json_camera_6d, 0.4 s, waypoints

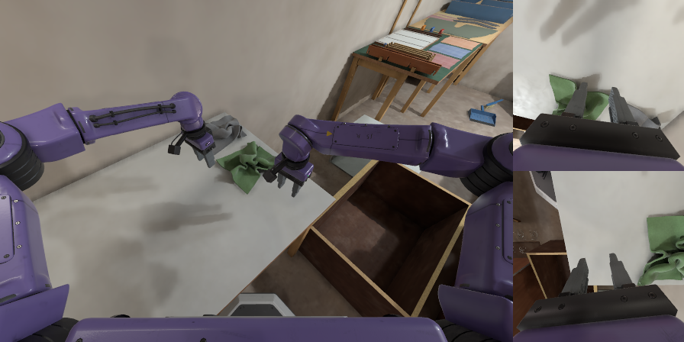R 99 51 593, 1 63 78, -77 -49 40, 40. L -176 -40 665, 4 60 80, -77 -49 41, 41. Base. Head 0 52. Camera 1427, 0 -62 -78
{"right": {"position": [0.099, 0.051, 0.593], "rotation": [-0.638, 0.602, -0.479, -0.770, -0.494, 0.405], "gripper": 0.040}, "left": {"position": [-0.176, -0.040, 0.665], "rotation": [-0.640, 0.628, -0.444, -0.768, -0.495, 0.407], "gripper": 0.041}, "base": [0.000, 0.000, 0.000], "head": [-0.001, 0.901]}

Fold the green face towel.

{"right": {"position": [0.026, 0.039, 0.643], "rotation": [-0.700, 0.561, -0.442, -0.714, -0.548, 0.436], "gripper": 0.036}, "left": {"position": [-0.163, -0.065, 0.724], "rotation": [-0.698, 0.612, -0.372, -0.713, -0.545, 0.441], "gripper": 0.037}, "base": [0.000, 0.000, -0.001], "head": [0.000, 0.901]}
